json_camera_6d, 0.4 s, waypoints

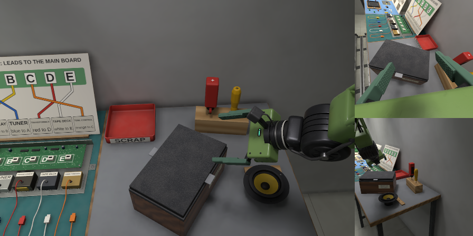R 110 50 735, -75 8 66, 18 -93 32, 104. Base. Camera 840, -2 -69 -72
{"arm": {"position": [0.110, 0.050, 0.735], "rotation": [-0.641, -0.356, -0.680, 0.177, -0.931, 0.320], "gripper": 0.104}, "base": [0.000, 0.000, 0.000]}

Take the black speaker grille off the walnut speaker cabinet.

{"arm": {"position": [0.110, 0.050, 0.734], "rotation": [-0.639, -0.356, -0.681, 0.176, -0.931, 0.321], "gripper": 0.104}, "base": [-0.010, -0.017, 0.108]}
